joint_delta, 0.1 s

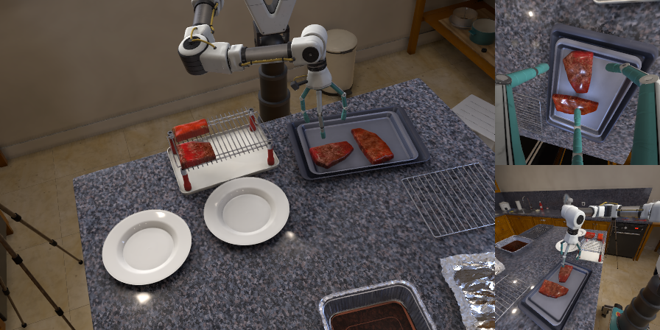R joints 82 20 -78 93 -108 90 89, 538 68 140, 22 9 -97, -93 32 -18, 121, tips 0 -67 199, 58 33 200, -58 33 199. Torso joints 455. Base. Camera 1710 -300 1258, -68 6 -73, 16 98 -7

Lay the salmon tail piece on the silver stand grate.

R478451491393508512540501t500500500i500500500m500500500 B500500500
